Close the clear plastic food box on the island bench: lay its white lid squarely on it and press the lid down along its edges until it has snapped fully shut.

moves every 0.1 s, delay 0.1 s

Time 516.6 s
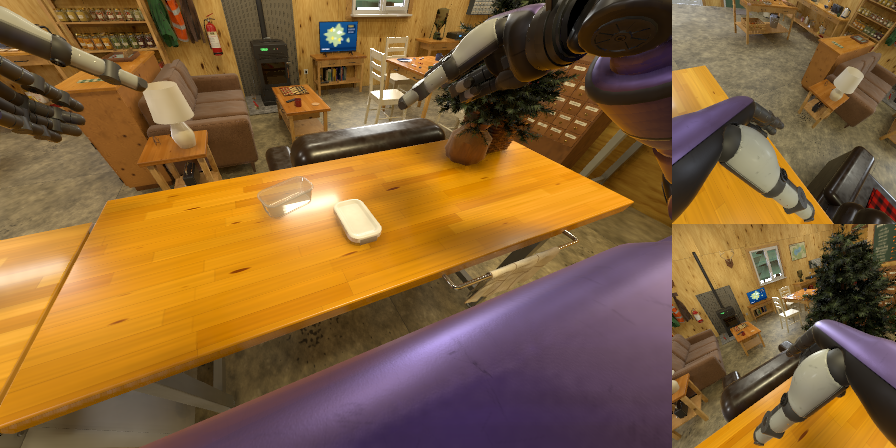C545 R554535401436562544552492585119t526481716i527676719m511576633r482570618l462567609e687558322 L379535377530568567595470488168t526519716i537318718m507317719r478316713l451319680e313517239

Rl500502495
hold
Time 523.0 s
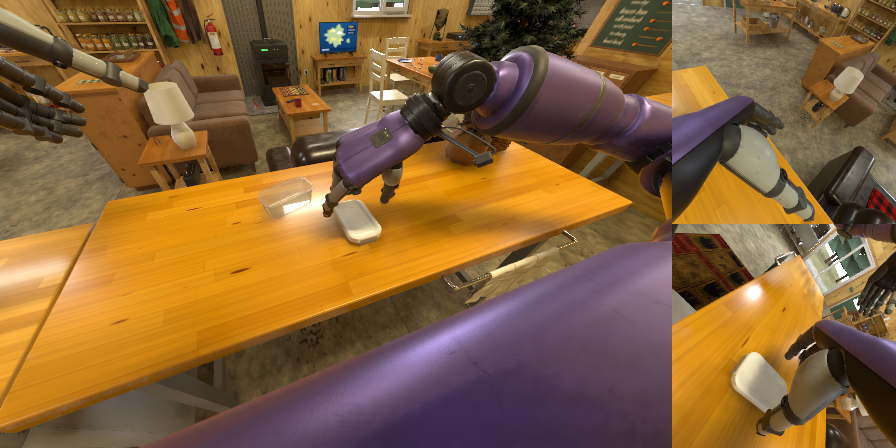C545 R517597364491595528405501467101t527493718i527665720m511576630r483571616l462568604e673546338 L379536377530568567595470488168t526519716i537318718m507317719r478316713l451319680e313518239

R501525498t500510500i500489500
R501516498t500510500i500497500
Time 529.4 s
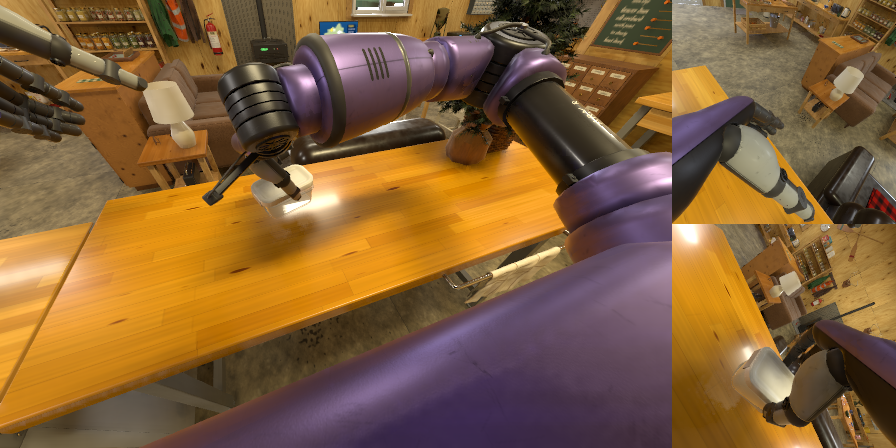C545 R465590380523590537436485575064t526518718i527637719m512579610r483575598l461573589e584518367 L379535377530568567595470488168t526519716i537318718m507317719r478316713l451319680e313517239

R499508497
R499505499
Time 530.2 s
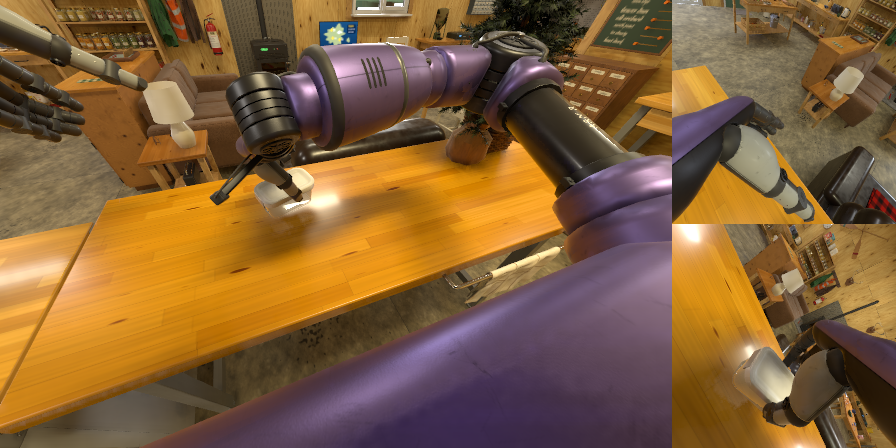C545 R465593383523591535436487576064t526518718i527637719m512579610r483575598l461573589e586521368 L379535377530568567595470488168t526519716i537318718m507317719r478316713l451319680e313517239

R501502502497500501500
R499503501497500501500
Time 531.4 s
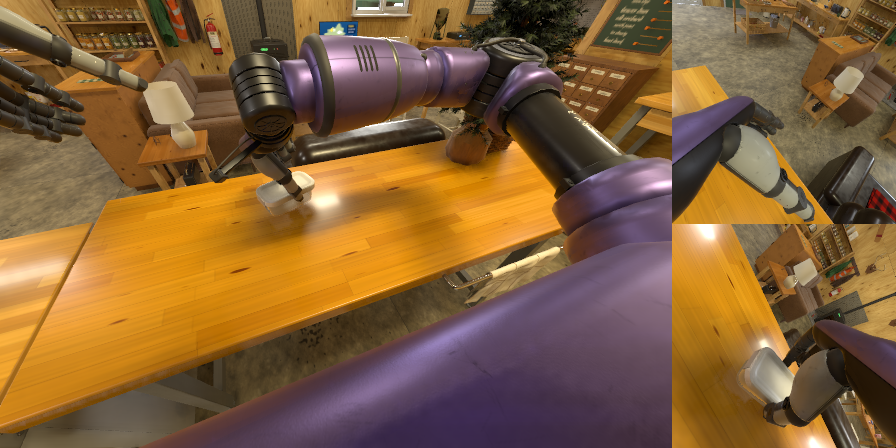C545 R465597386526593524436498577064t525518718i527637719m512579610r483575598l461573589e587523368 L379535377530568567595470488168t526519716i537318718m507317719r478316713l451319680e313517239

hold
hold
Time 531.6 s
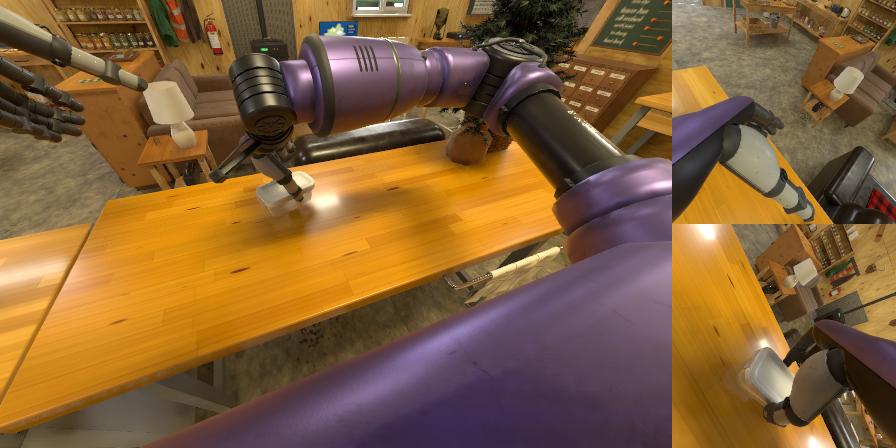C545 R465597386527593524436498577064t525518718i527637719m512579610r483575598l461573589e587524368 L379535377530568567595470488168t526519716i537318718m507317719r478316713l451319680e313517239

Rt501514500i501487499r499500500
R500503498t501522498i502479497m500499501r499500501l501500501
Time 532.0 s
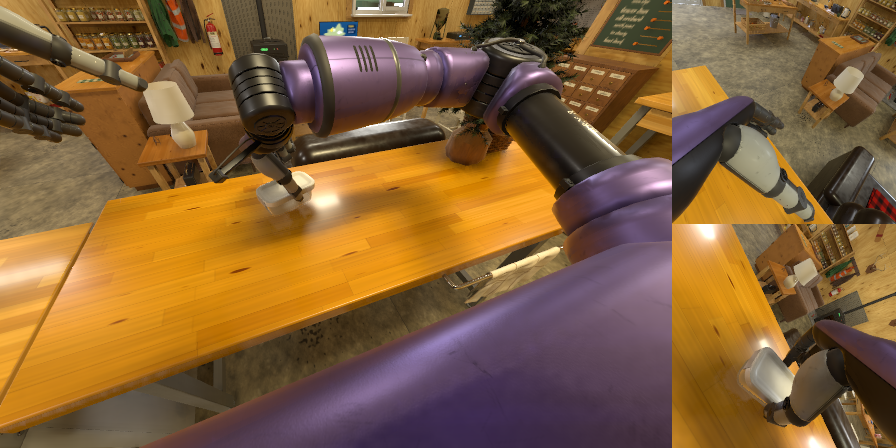C545 R465597386527593524436498577062t524519718i527636719m512579610r482575599l461573590e587524368 L379535377530568567595470488168t526519716i537318718m507317719r478316713l451319680e313517239

R500508497t503528497i503473496m500500499r500500499
R500509498
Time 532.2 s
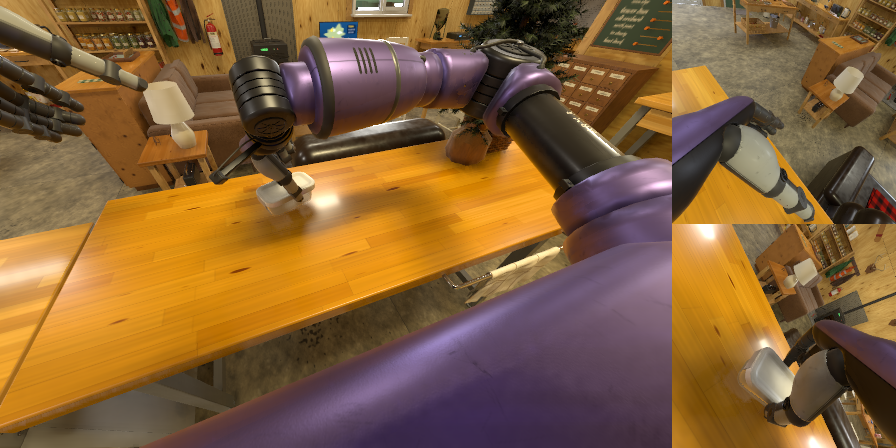C545 R465597386526593524436498577062t523519718i526636719m512578611r482575599l461573590e587524369 L379535377530568567595470488168t526519716i537318718m507317719r478316713l451319680e313517239

hold
R500508498
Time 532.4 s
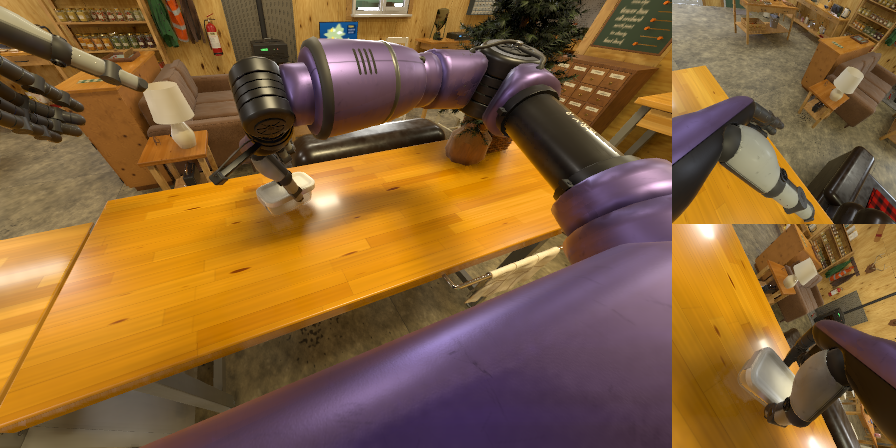C545 R465597386527593524437498577062t523519717i526636719m512578610r482575598l461573589e587524369 L379535377530568567595470488168t526519716i537318718m507317719r478316713l451319680e313517240

R500505498
R500501498
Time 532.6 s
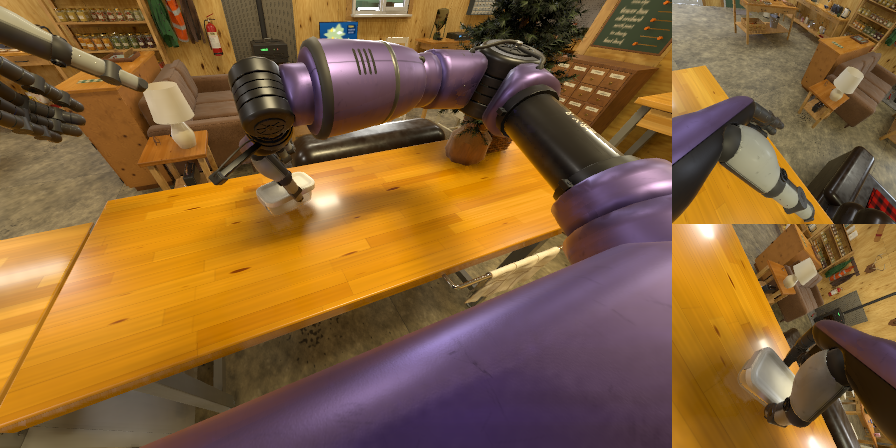C545 R465597386527593524437498577062t523519717i526636719m512578610r482575598l461573589e587524369 L379535377530568567595470488168t526519716i537318718m507317719r478316713l451319680e313517239

R500497498
R500493497
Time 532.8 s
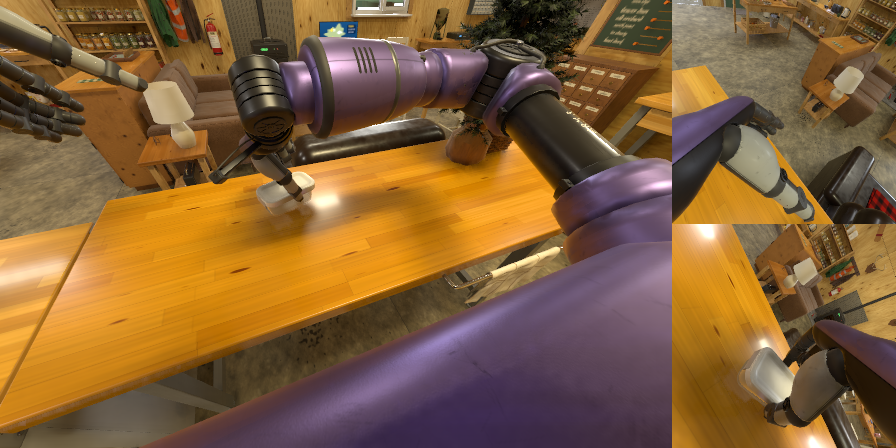C545 R465597386527593524436498577062t525519717i527636719m512578610r482575598l461573589e587524368 L379535377530568567595470488168t526519716i537318718m507317719r478316713l451319680e313517239

hold
R499496497
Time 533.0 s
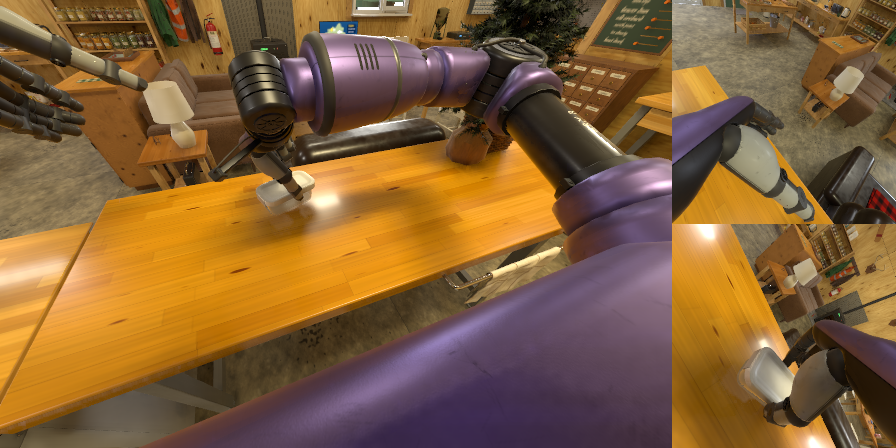C545 R465595386526593524436498577062t525519717i527636719m512578610r482575598l461573589e587524368 L379535377530568567595470488168t526519716i537318718m507317719r478316713l451319680e313517239

Re495510502
hold
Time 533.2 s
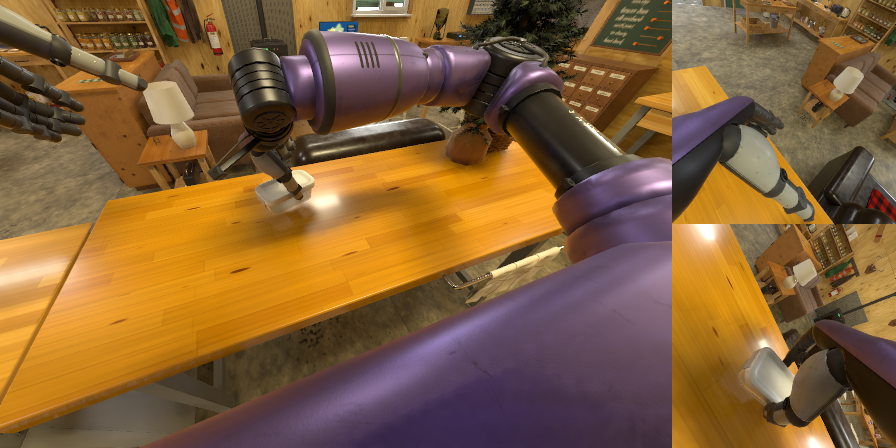C545 R465595386526593524436498577062t525519717i527636719m512578610r482575598l461573589e588523368 L379535377530568567595470488168t526519716i537318718m507317719r478316713l451319680e313517239

hold
hold
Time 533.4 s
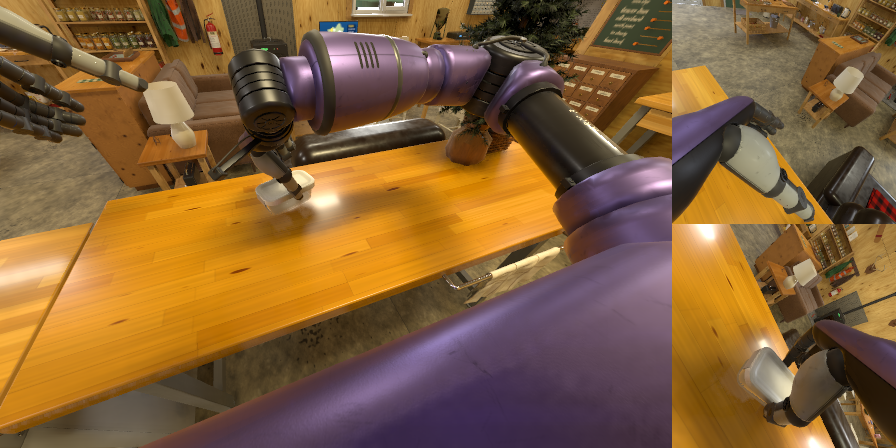C545 R465595386526593524436498577062t525519717i527636719m512578610r482575598l461573589e588523368 L379536377530568567595470488168t526519716i537318718m507317719r478316713l451319680e313517239

hold
R500504498
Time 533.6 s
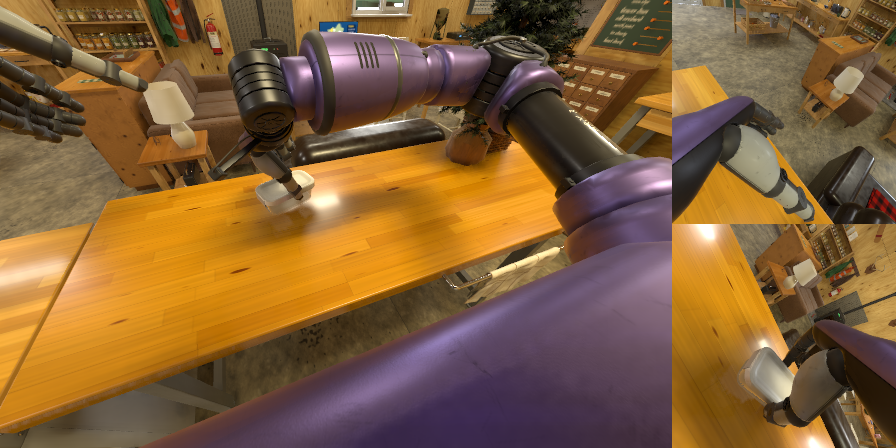C545 R465595386526593524436498577062t525519717i527636719m512578610r482575598l461573589e587523368 L379536377530568567595470488168t526519716i537318718m507317719r478316713l451319680e313517239

R500507497
hold
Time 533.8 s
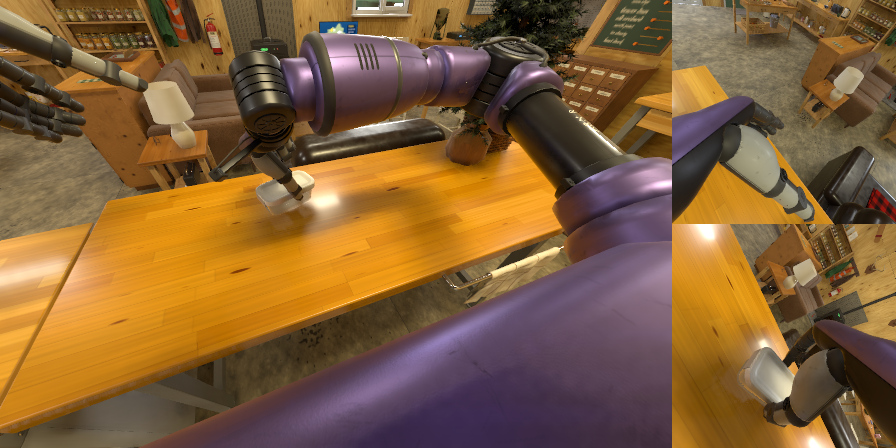C545 R465596386526593524436498577062t525519717i527636719m512578610r482575598l461573589e588523368 L379536377530568567595470488168t526519716i537318718m507317719r478316713l451319680e313517239

hold
hold
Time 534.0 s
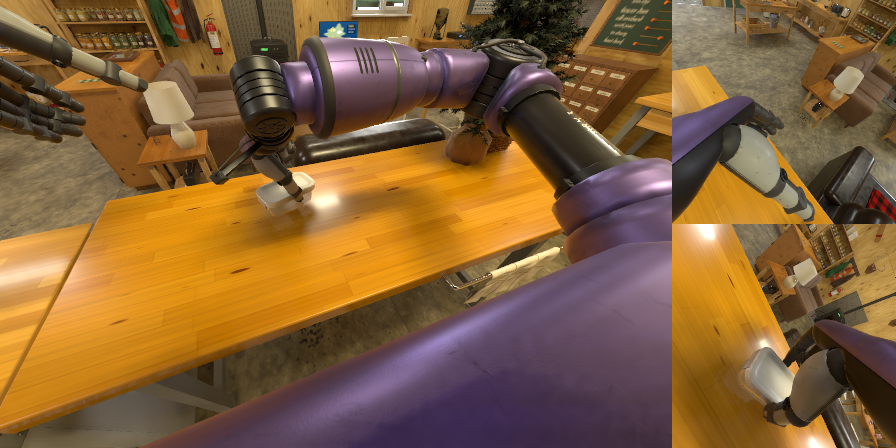C545 R465597386526593524436498577062t525519717i527636719m512578610r482575598l461573589e587524368 L379536377530568567595470488168t526519716i537318718m507317719r478316713l451319680e313517239

hold
hold
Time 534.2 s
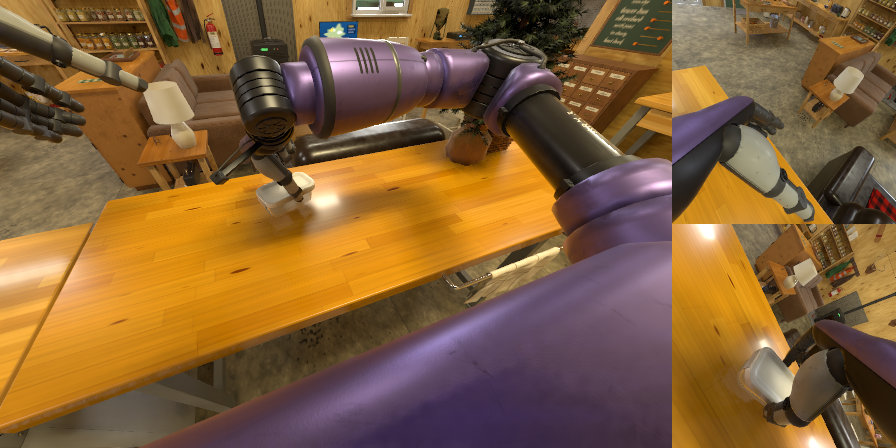C545 R465597386526593524436498577062t525519717i527636719m512578610r482575598l461573589e587524368 L379536377530568567595470488168t526519716i537318718m507317719r478316713l451319680e313517239

R499500498
Rt501514500i501486499
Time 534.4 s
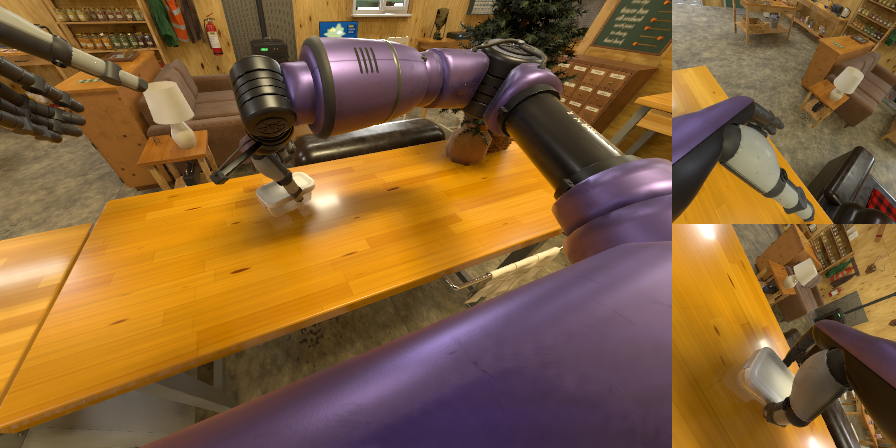C545 R465597386526593524436498577062t525519717i527636719m512578610r482575598l461573589e587524368 L379536377530568567595470488168t526519716i537318718m507317719r478316713l451319680e313517239

Rt500501500i500500501l500500501
Rt500499500i500501500l500500501
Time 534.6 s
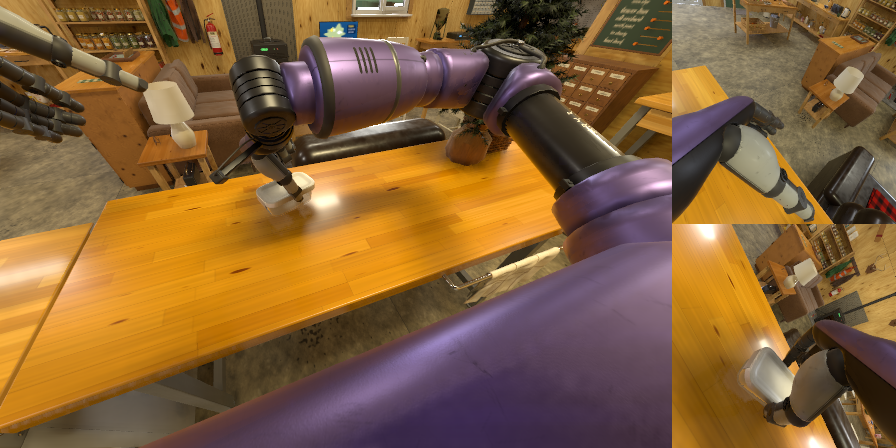C545 R465597386526593524436498577063t525518718i527636719m512578610r482575598l461573589e587524368 L379536377530568567595470488168t526519716i537318718m507317719r478316713l451319680e313517239

Rt500498500i500502500l501500500
Rt500497500i500503500l501500500
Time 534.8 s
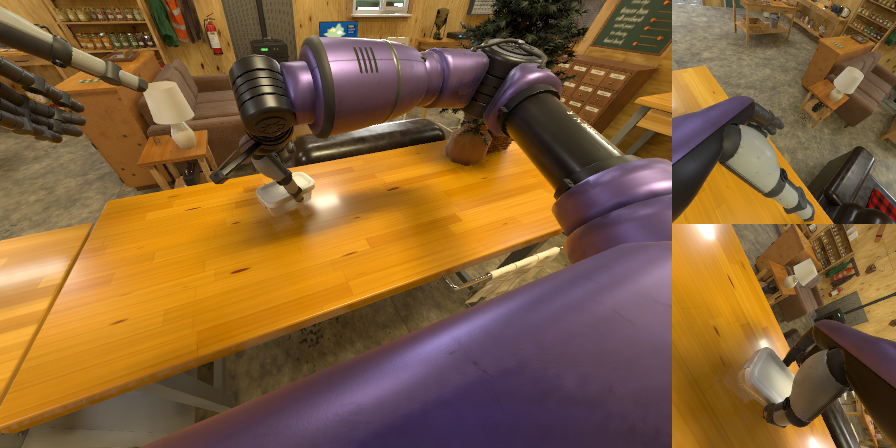C545 R465597386526593524436498577065t525517718i527638720m512578610r482575598l461573590e587524368 L379536377530568567595470488168t526519716i537318718m507317719r478316713l451319680e313517239

Rt500494500i500509500m500499505r500499503l501499503
Rt501496500i500509500m499498512r500497507l502495505
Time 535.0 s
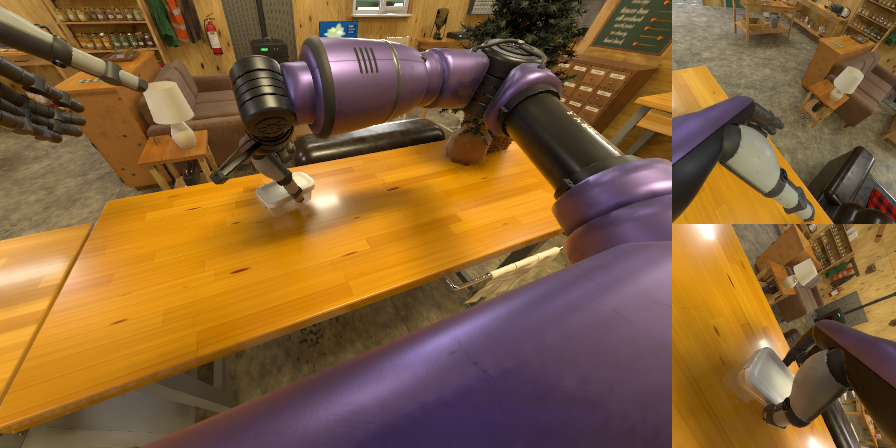C545 R465597386526593524436498577068t525515718i527640720m512578610r482575598l461573590e587524368 L379536377530568567595470488168t526519716i537318718m507317719r478316713l451319680e313517239

Rt501501500m499497513r500498505l502496506
Rt501504500i500501500m499500511r500498510l502496506
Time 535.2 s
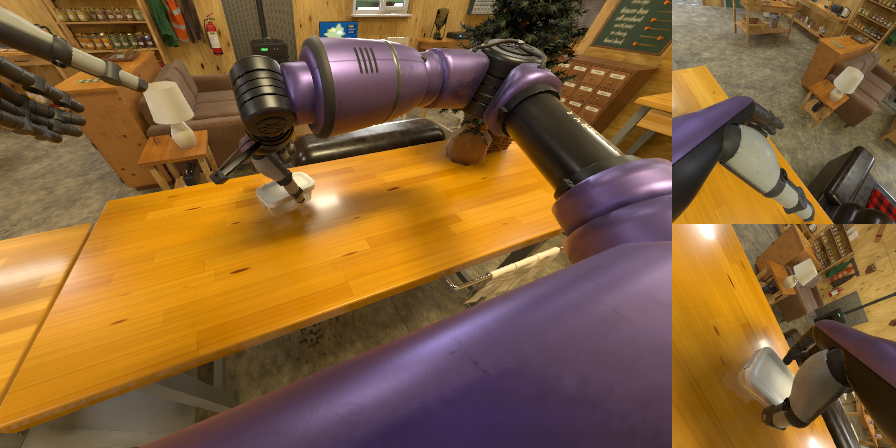C545 R465597386526593524436498577074t525512718i527647720m511576619r483572603l462569594e587524368 L379536377530568567595470488168t526519716i537318718m507317719r478316713l451319680e313517239

Rm500500508l501500508
Rr500499508l500501506
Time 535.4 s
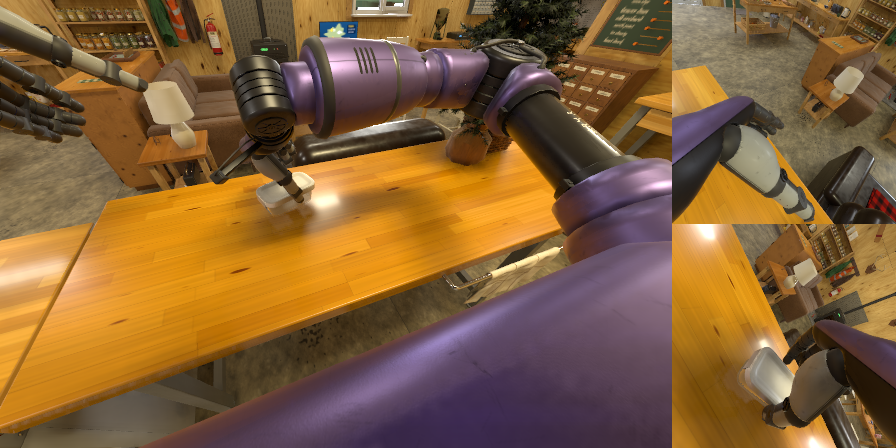C545 R465597386526593524436498577071t526515718i527648720m511576625r483571609l463567598e587524368 L379536377530568567595470488168t526519716i537318718m507317719r478316713l451319680e313517239

R500498497m500500503l500501505
R500494497r500499503
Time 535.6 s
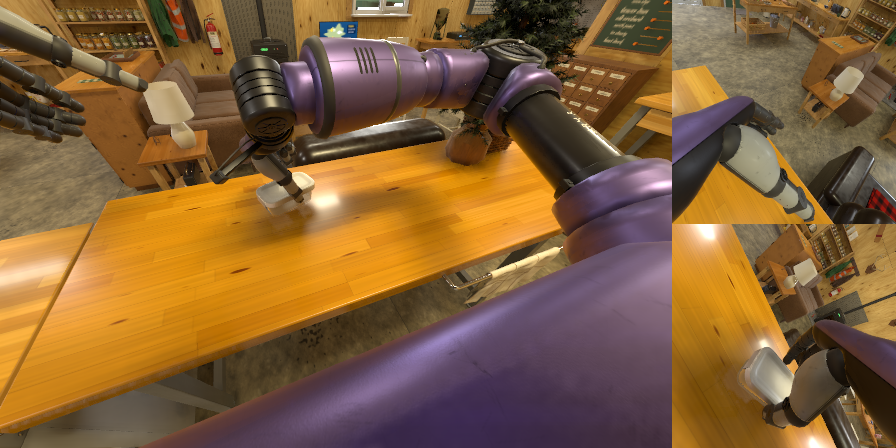C545 R465597386526593524436498577070t526516718i527648720m511576629r483571613l462568602e587524368 L379536377530568567595470488168t526519716i537318718m507317719r478316713l451319680e313517239

R499489497
R499484497
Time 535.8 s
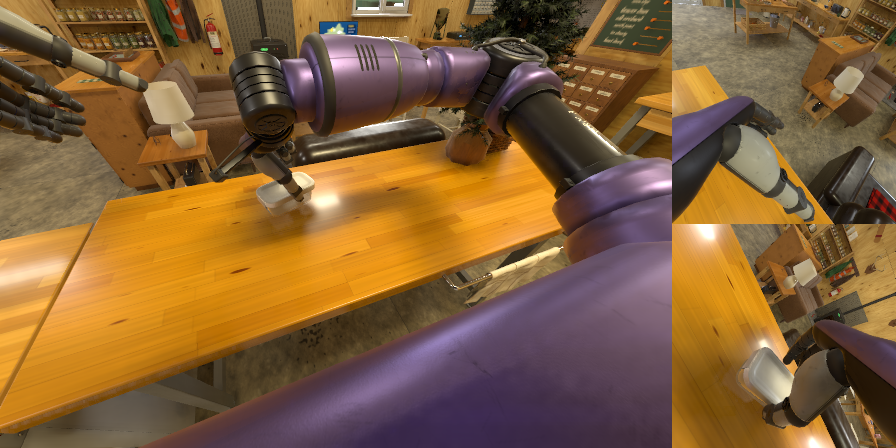C545 R465595386526593524436498577070t526516718i527648720m511576630r483570615l462568604e588523368 L379536377530568567595470488168t526519716i537318718m507317719r478316713l451319680e313517239

R499481498e494501500
R499484498e494501500
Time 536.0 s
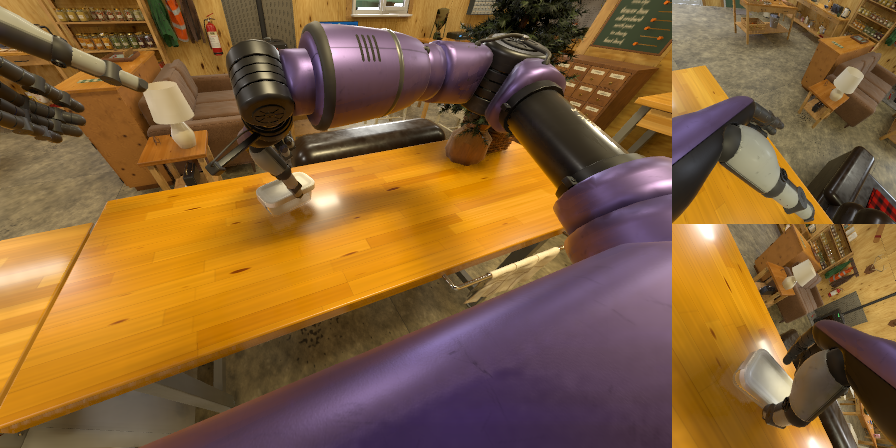C545 R465592386526593524436498577070t526516718i527648720m511576630r483570615l462568604e588522368 L379536377530568567595470488168t526519716i537318718m507317719r478316713l451319680e313517239

hold
R500499497
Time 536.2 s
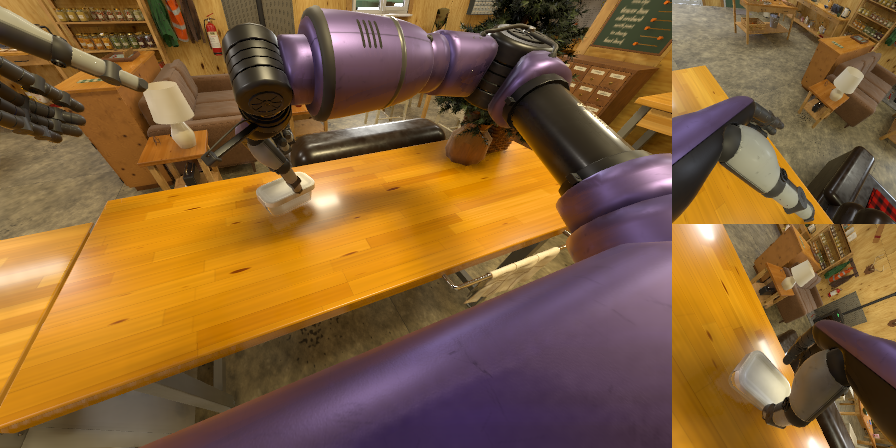C545 R465588386526593524436498577070t526516718i527648720m511576630r483570615l462568604e588519367 L379536377530568567595470488168t526519716i537318718m507317719r478316713l451319680e313517239

hold
hold
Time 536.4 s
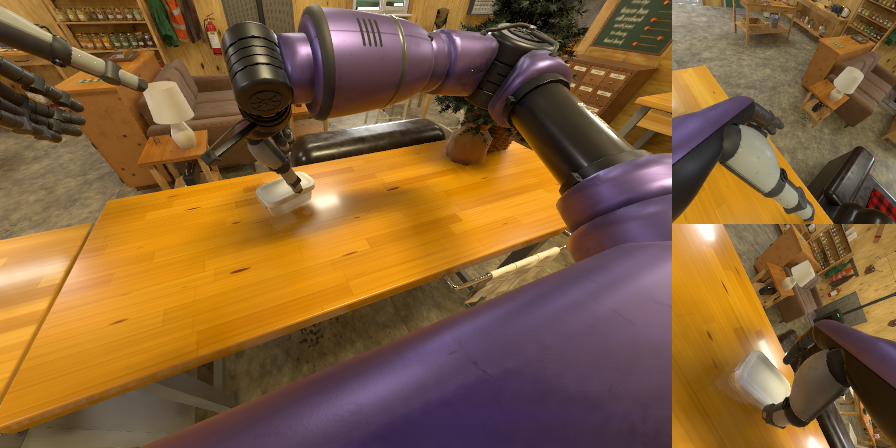C545 R465588386526593524436498577070t526516718i527648720m511576630r483570615l462568604e588519367 L379536377530568567595470488168t526519716i537318718m507317719r478316713l451319680e313517239

hold
R495500494499500500500t500504500i499496500
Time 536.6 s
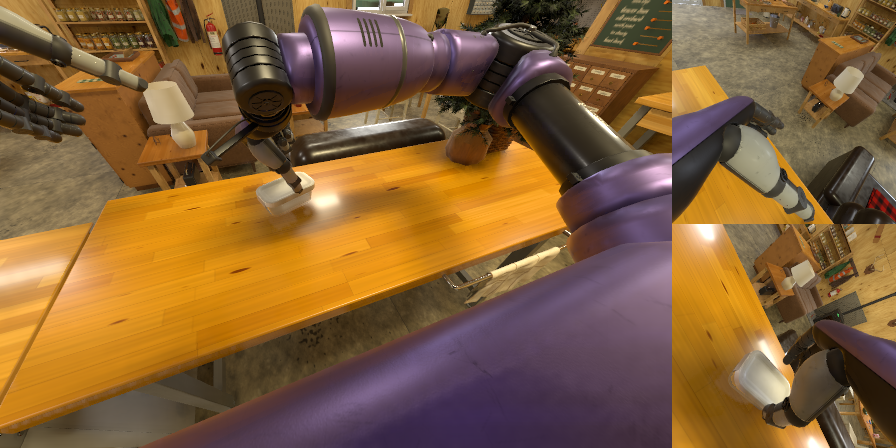C545 R465588386526593524436498577070t526516718i527648720m511576630r483570615l462568604e588519367 L379535377530568567595470488168t526519716i537318718m507317719r478316713l451319680e313517239

R492501491t500512500i499489500
R490501489499500501500t500512500i500489500
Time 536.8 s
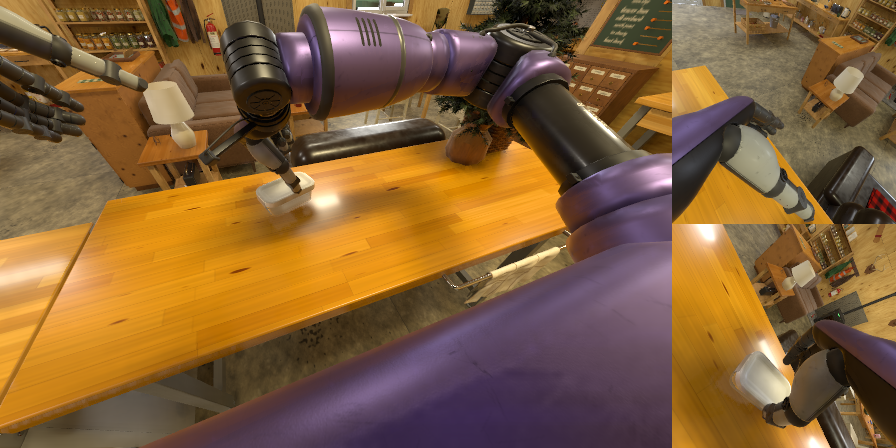C545 R464588385526594524436498577068t526517718i527647720m511576630r483570615l462568604e587519367 L379535377530568567595470488168t526519716i537318718m507317719r478316713l451319680e313517239

R490500489498500501500t500501500i500499500
R491500489498500501500t500503500i500496500m500500498r500501498l501500498
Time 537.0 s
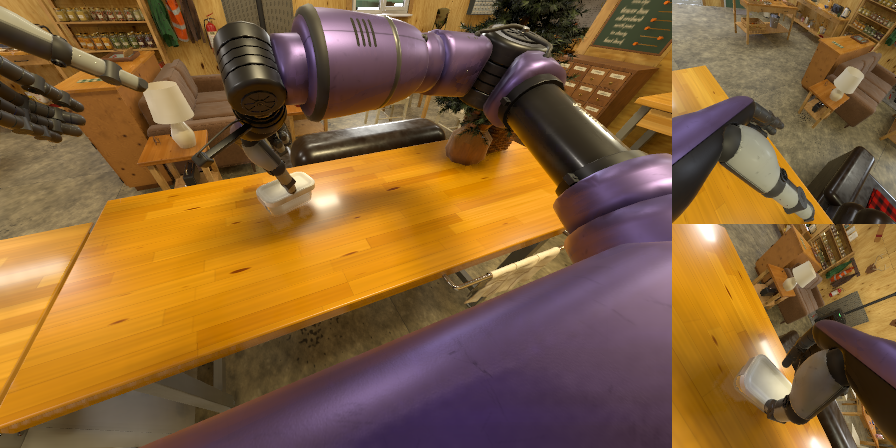C545 R462589383526594523436499577054t526527718i526637720m511576630r483570615l462568604e585519367 L379536377530568567595470488168t526519716i537318718m507317719r478316713l451319680e313517239

R491500489498501502500t500501500m500500501r500500501l501500500
R491500489t500504500m500500501r500500501
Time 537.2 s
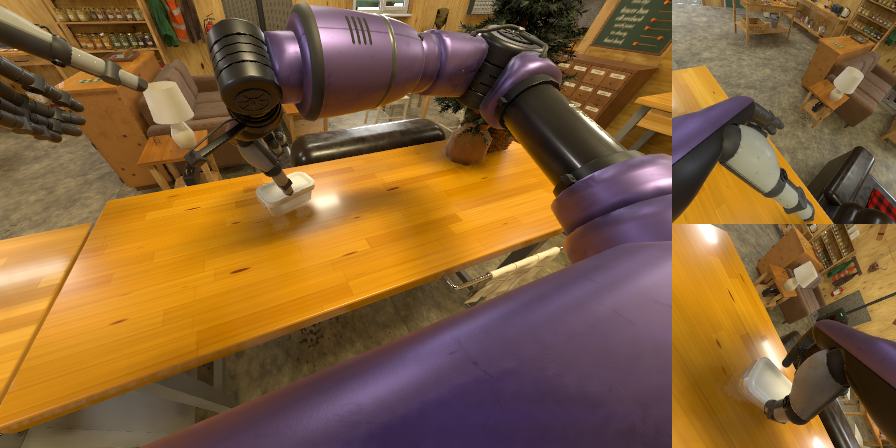C545 R460589382525594521436500577056t526525718i526639720m511576629r483570615l462568604e583519367 L379535377530568567595470488168t526519716i537318718m507317719r478316713l451319680e313517239

R491500490499500501500t500501500i500498500r500500501
R491501490498500501500t500505499i500494499m500500498r500500498l500501498
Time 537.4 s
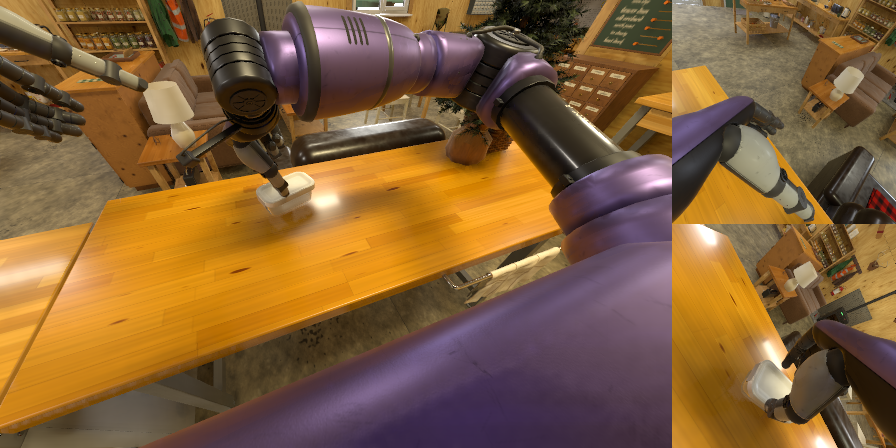C545 R458589379524595520437499578051t526528718i526634720m511576630r483570616l463568604e581520367 L379536377530568567595470488168t526519716i537318718m507317719r478316713l451319680e313517239

R492502490498500502500t500501500i500498500m500501500r499500500l501500500
R495506492t500501500i500501500m500500501r500500501l500500501
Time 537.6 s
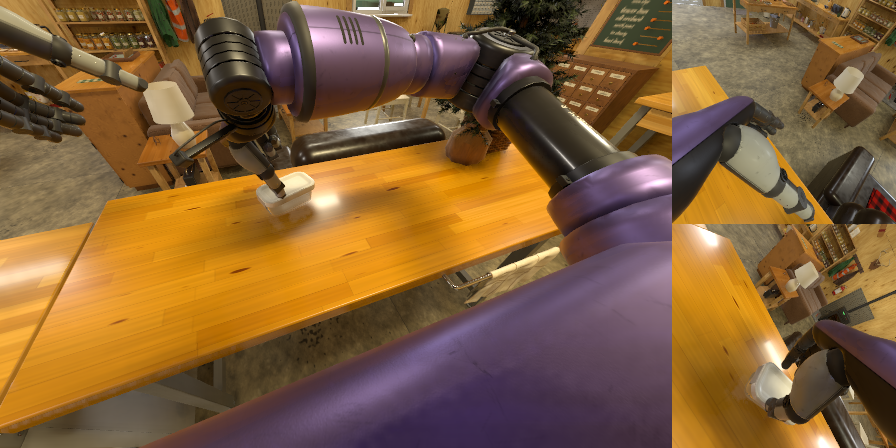C545 R456589378523595519437500578047t526530717i526631719m511576629r483570614l463569603e580520367 L379535377530568567595470488168t526519716i537318718m507317719r478316713l451319680e313517239

R498510495
R499511497e497516503
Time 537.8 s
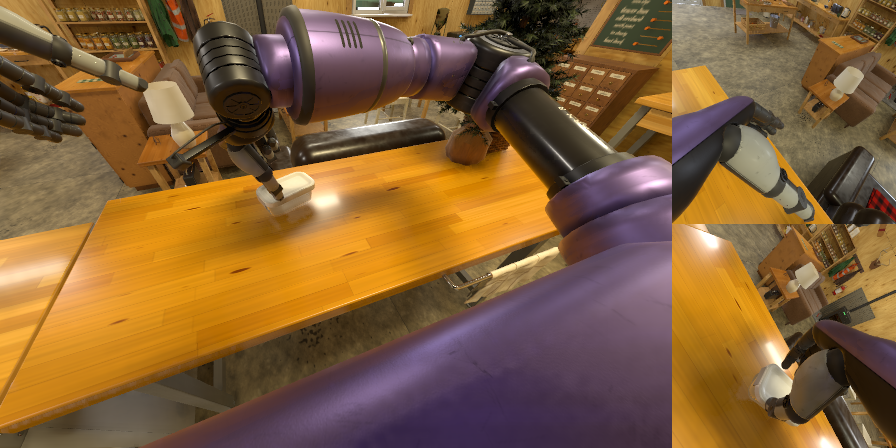C545 R455591377522596519437500578049t526530717i526633720m511576630r483570616l463568604e579521367 L379535377530568567595470488168t526519716i537318718m507317719r478316713l451319680e313517239

R500509498
R500505498
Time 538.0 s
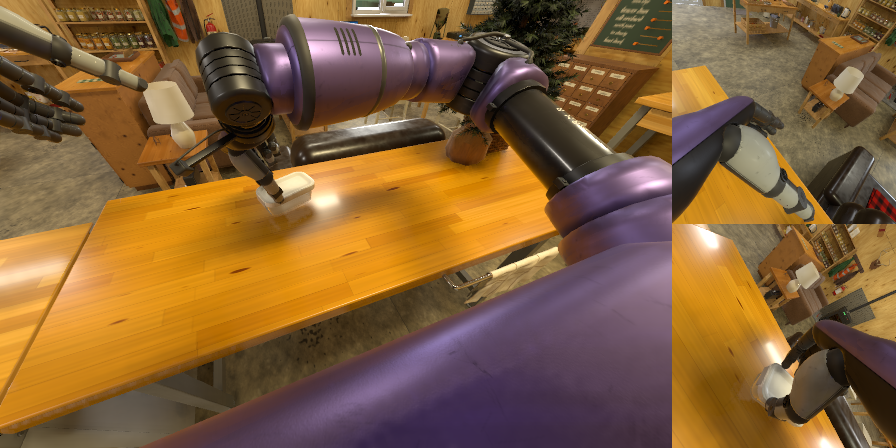C545 R455592377522596519437499578049t526530717i526633719m511576630r483570616l462568605e579522367 L379535377530568567595470488168t526519716i537318718m507317719r478316713l451319680e313517239

R500503498
R500498498
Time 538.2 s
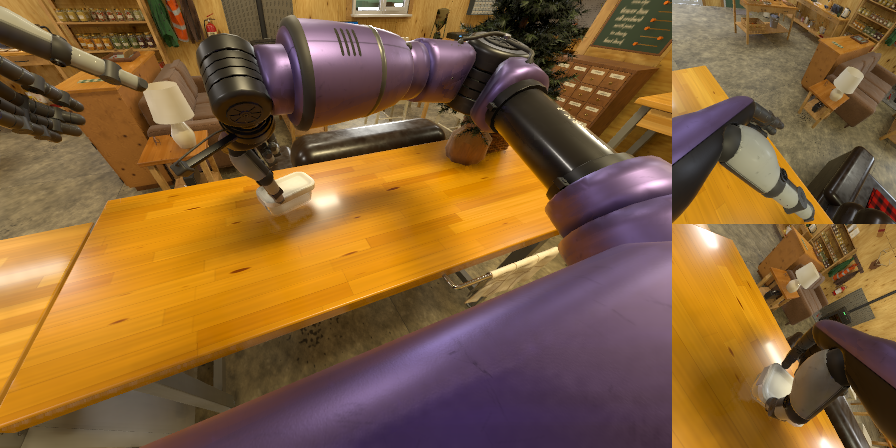C545 R455593377522596519437499578049t526530717i526633719m511576630r483570616l462568605e579522368 L379535377530568567595470488168t526519716i537318718m507317719r478316713l451319680e313517239

R501491499
R508486504501500499500i500501500
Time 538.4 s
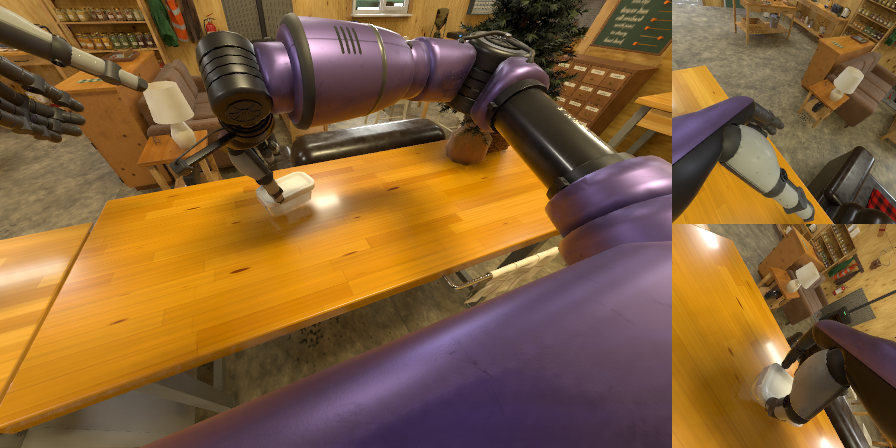C545 R455592377522596519437500578049t526530717i526633719m511576630r483570616l462568605e579521367 L379535377530568567595470488168t526519716i537318718m507317719r478316713l451319680e313517239

R516486510502500497500
R521495515503500496500
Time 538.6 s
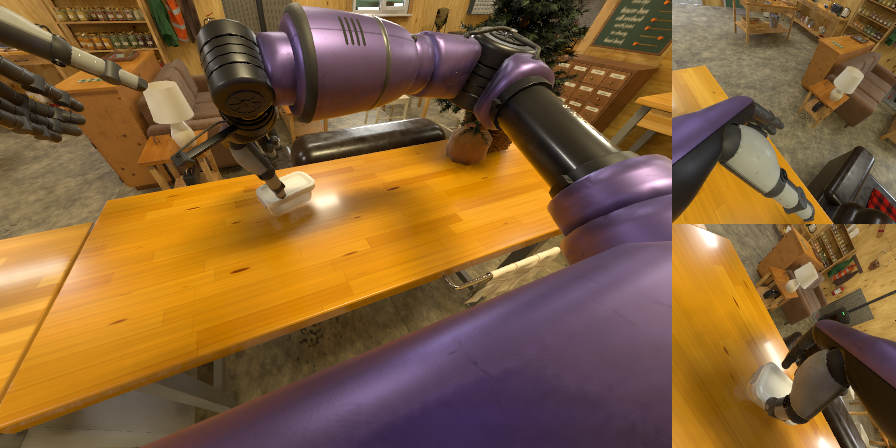C545 R458588379524595520437499578049t526530717i526634719m511576630r483570616l462568605e580520367 L379535377530568567595470488168t526519716i537318718m507317719r478316713l451319680e313517239

R522504516503500496500
R514512510i500499500e508516504
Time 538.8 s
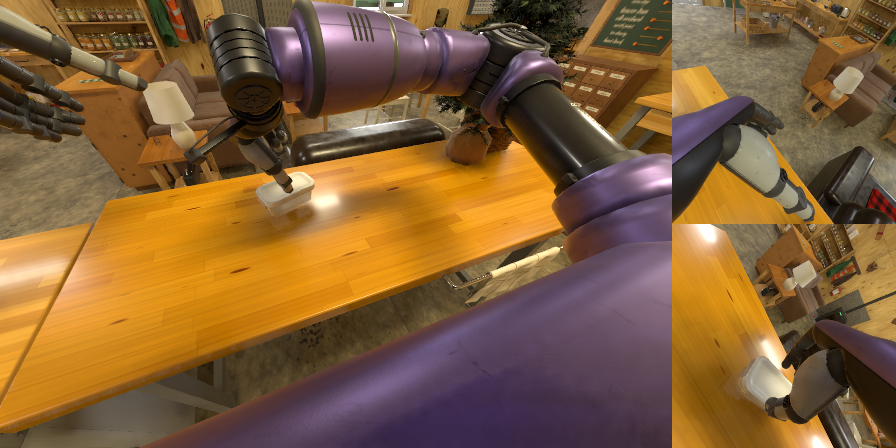C545 R461587382526594522437499578049t526530717i526634719m511576630r483570616l462568605e584519367 L379535377530568567595470488168t526519716i537318718m507317719r478316713l451319680e313517239

R505514502
R499511497
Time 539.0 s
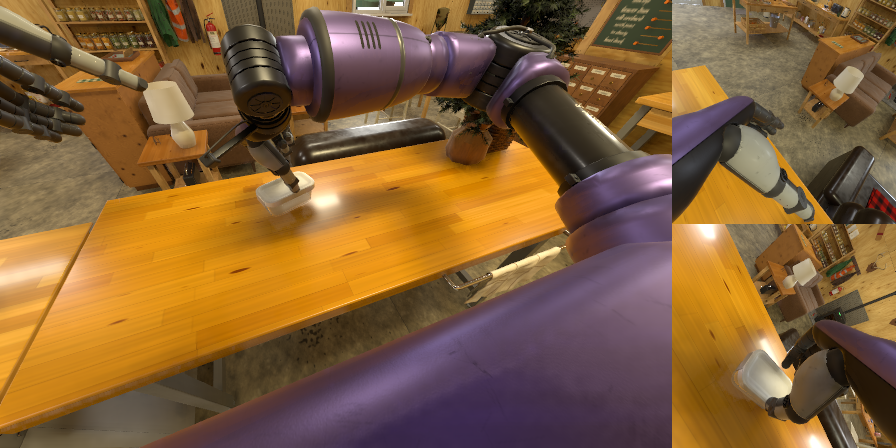C545 R465590385527594523437499577049t526530717i526634719m511576630r483570616l462568605e587519367 L379535377530568567595470488168t526519716i537318718m507317719r478316713l451319680e313517239

R498508496
R499505497
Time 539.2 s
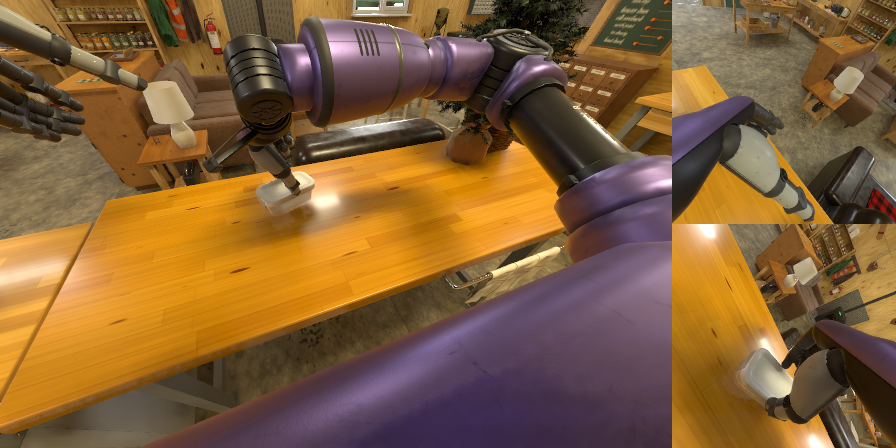C545 R465592385527593523437499578049t525530717i526634719m511576630r483570616l462568605e587521368 L379535377530568567595470488168t526519716i537318718m507317719r478316713l451319680e313517239

R499503497
R499497497
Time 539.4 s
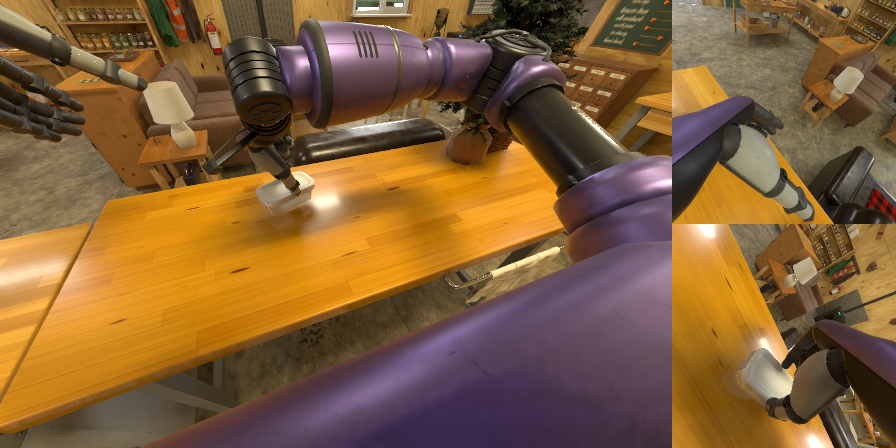C545 R465592385527593523437499578049t525530717i526634719m511576630r483570616l462568605e587521368 L379535377530568567595470488168t526519716i537318718m507317719r478316713l451319680e313517239

R501491498t502500501
R508486504501500499500
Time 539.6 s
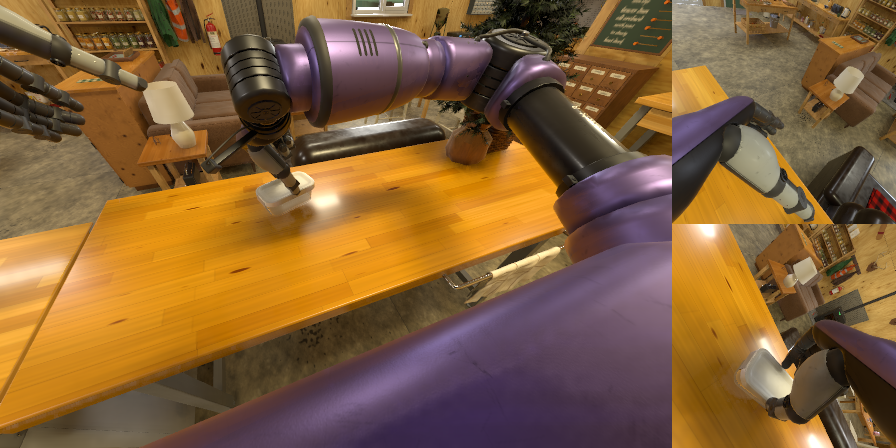C545 R465592385528593523437499578049t525530717i526634719m511576630r483570616l462568605e586520368 L379535377530568567595470488168t526519716i537318718m507317719r478316713l451319680e313517239

R516486511502500497500
R521495515502500497500e512508502
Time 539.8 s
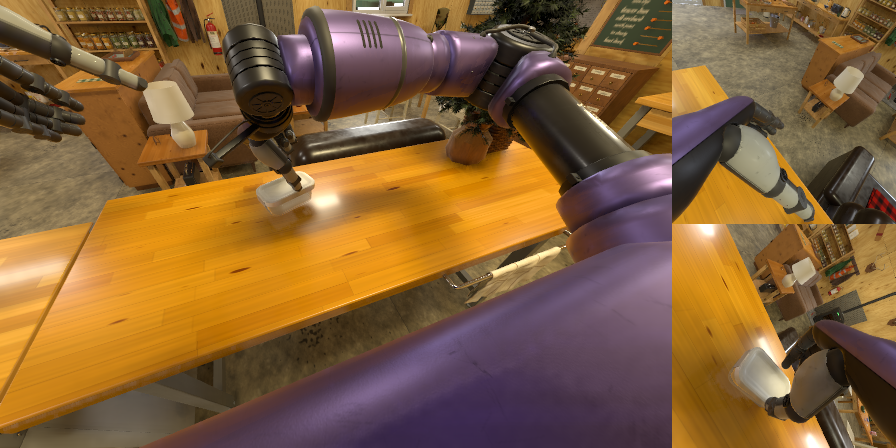C545 R468588387529593524437499578049t527530718i526634719m511576630r483570616l462568605e588519367 L379535377530568567595470488168t526519716i537318718m507317719r478316713l451319680e313517239

R521505516502500497500t499500499e510510502
R514511510e503515503
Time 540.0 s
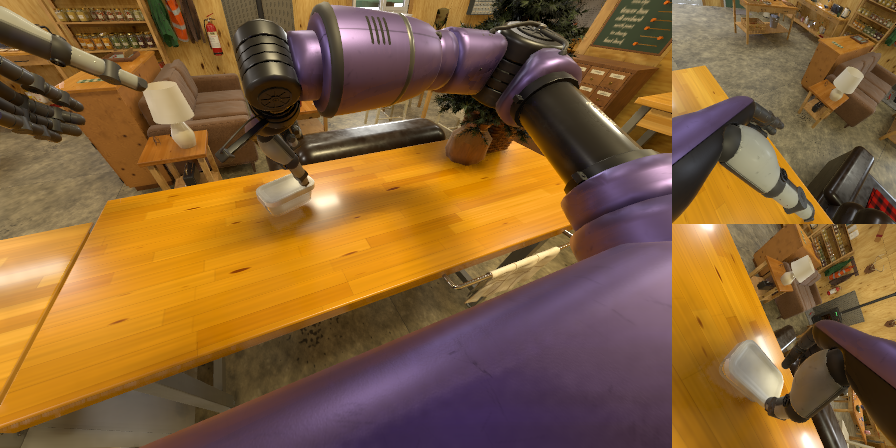C545 R472588391531592526437499577049t527530718i526634719m511576630r483570616l462568605e592518367 L379535377530568567595470488168t526519716i537318718m507317719r478316713l451319680e313517239

R505513501501500499500
R499511497
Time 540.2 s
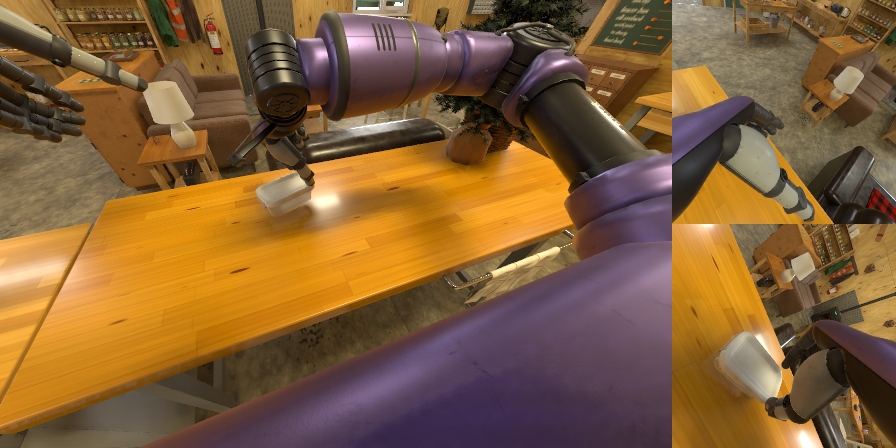C545 R475590393532591526437500577048t526530717i526634719m511576630r483570616l462568605e595518367 L379535377530568567595470488168t526519716i537318718m507317719r478316713l451319680e313517239

R498509496
R499505497
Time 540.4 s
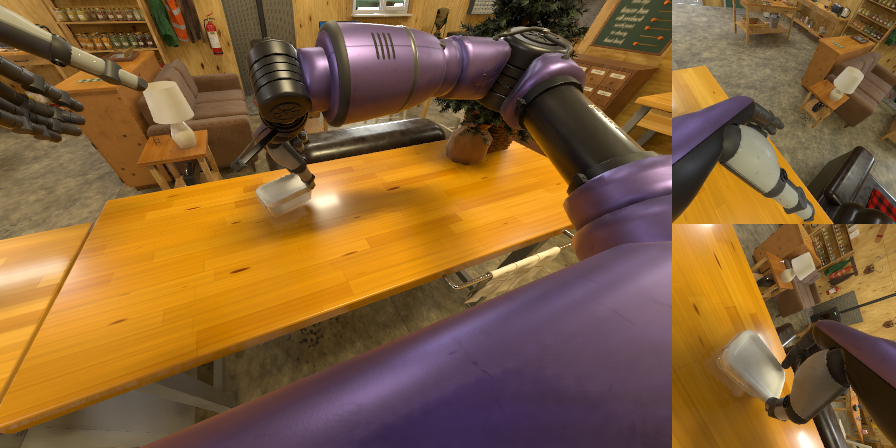C545 R475592393532591527437499577049t526530717i526633719m511576630r483570616l462568605e595520367 L379535377530568567595470488168t526519716i537318718m507317719r478316713l451319680e313517239

R500503498t501500501
R499497498
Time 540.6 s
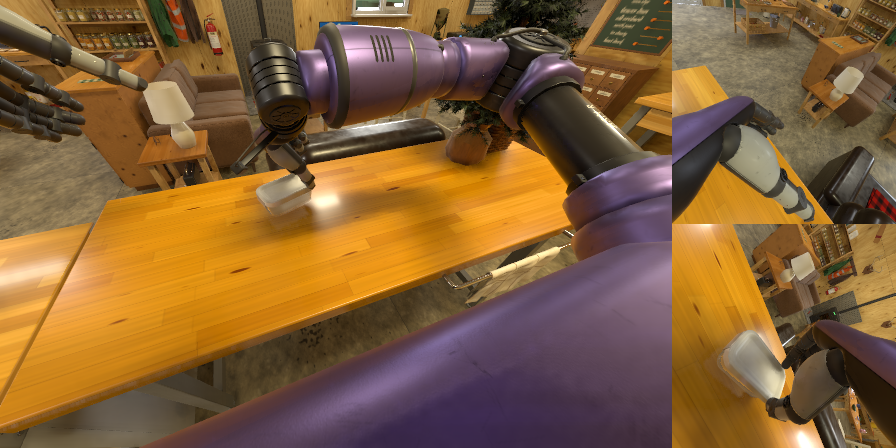C545 R475593393532591528437499577049t525530717i526633719m511576630r483570616l462568605e595520368 L379535377530568567595470488168t526519716i537318718m507317719r478316713l451319680e313517239

R498491496t502500501i501501500
R491486491498500501500
